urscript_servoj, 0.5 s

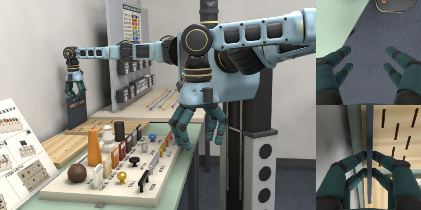R joints 84 74 -81 38 -94 91 0, 404 -693 967, -1 0 -100, -82 58 0, 1, tips 19 -7 131, 19 11 131, -19 10 131, -19 -7 130. L joints 49 109 -44 137 -77 85 -147, 303 360 1013, 0 0 -100, -100 0 0, 60, tips 18 38 131, 19 -38 131, -19 -38 131, -19 38 131. Torso joints 703. Base. Camera 661 983 1238, -38 -91 -19, -92 39 -4
servoj([1.4719, 1.2891, -1.4135, 0.6700, -1.6417, 1.5907, -0.0044]) # right
rq_move(252) # right
set_thumb([0.019, -0.007, 0.131]) # right
set_index([0.019, 0.011, 0.131]) # right
set_middle([-0.019, 0.010, 0.131]) # right
set_ring([-0.019, -0.007, 0.130]) # right
servoj([0.8513, 1.8973, -0.7686, 2.3889, -1.3423, 1.4901, -2.5667]) # left
rq_move(118) # left
set_thumb([0.018, 0.038, 0.131]) # left
set_index([0.019, -0.038, 0.131]) # left
set_middle([-0.019, -0.038, 0.131]) # left
set_ring([-0.019, 0.038, 0.131]) # left
set_torso([0.703])
set_base([0.000, 0.000, 0.0000])

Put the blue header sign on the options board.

servoj([1.5311, 1.4013, -1.3870, 0.9713, -1.6675, 1.6841, 0.1808]) # right
rq_move(255) # right
set_thumb([0.019, 0.018, 0.116]) # right
set_index([0.019, -0.026, 0.105]) # right
set_middle([-0.019, -0.026, 0.105]) # right
set_ring([-0.019, 0.026, 0.106]) # right
servoj([0.8516, 1.8988, -0.7696, 2.3892, -1.3421, 1.4888, -2.5679]) # left
set_index([0.019, -0.039, 0.131]) # left
